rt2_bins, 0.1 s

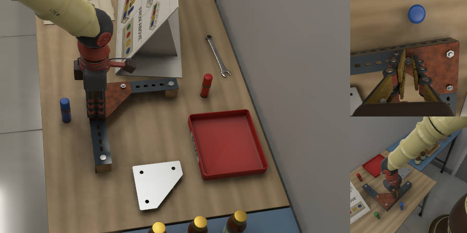R 390 444 68, 0 1 -100, -30 96 1, 11. Camera 634 -288 1079, -4 60 -80, 97 20 11

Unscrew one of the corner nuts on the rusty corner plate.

0 128 128 128 127 128 149 215
